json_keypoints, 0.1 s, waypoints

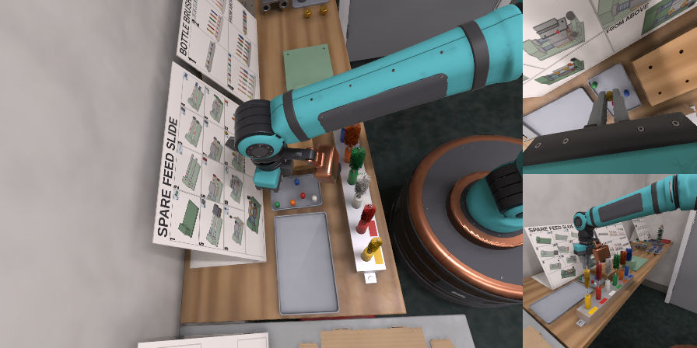R 699 -163 76, -2 1 -100, -50 -87 0, 12. Camera 709 144 731, 3 -46 -89, -94 29 -18
{"arm": {"points": [700.4, -164.6, 196.2, 706.5, -149.5, 76.2, 690.6, -177.2, 76.2]}}

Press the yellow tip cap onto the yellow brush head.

{"arm": {"points": [681.9, -126.9, 244.1, 687.2, -118.2, 124.1, 677.2, -135.5, 124.1]}}
